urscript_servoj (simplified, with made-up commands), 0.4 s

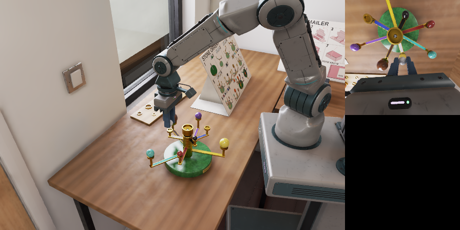R joints -49 30 -51 114 30 50 0, 502 60 168, 0 0 -100, 32 95 0, 21. Torso joints 570. Base. Camera 338 831 758, 16 -80 -58, -98 -17 -3
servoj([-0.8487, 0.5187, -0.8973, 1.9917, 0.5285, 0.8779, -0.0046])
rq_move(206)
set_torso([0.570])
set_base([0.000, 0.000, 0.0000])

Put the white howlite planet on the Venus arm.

servoj([-0.8177, 0.5513, -0.8590, 2.0052, 0.5646, 0.8360, -0.0315])
rq_move(254)
set_base([0.000, 0.000, -0.0001])
